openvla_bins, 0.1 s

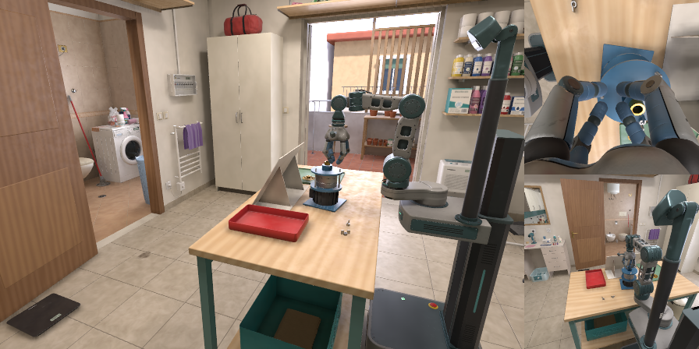R 346 -69 1374, 1 96 29, -32 -27 91, 26, tips 0 -22 158, 23 0 157, 0 23 157, -22 0 157. Base. Camera 585, -1 -96 -29

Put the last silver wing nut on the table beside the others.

126 119 146 128 128 128 40 128 128 128 128 128 128 128 128 128 128 128 128 128 128 128
